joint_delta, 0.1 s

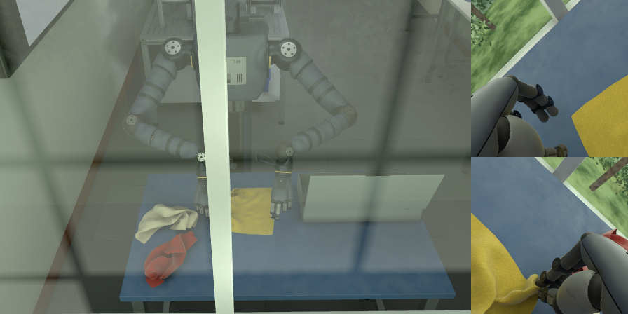R joints 54 27 -83 94 22 -69 72, 557 -60 44, 1 -1 -100, 100 7 1, 0, tips 14 41 124, 23 48 125, 6 45 123, -10 43 56, -22 42 51. L joints 47 44 -68 102 29 -63 56, 562 180 78, 1 0 -100, -100 10 -1, 36, tips 15 -21 124, 23 -72 125, 6 -72 125, -10 -40 66, -21 -39 60. Torso joints 761. Base. Camera 1815 107 1272, -80 -4 -60, -4 100 -2

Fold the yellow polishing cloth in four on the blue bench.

R509515501496529541455500t505528487i496486494m499492494r500500500l500500500 L491482497485478506511501t500500500i500500500m500500500r500500499l500500500 B500500500
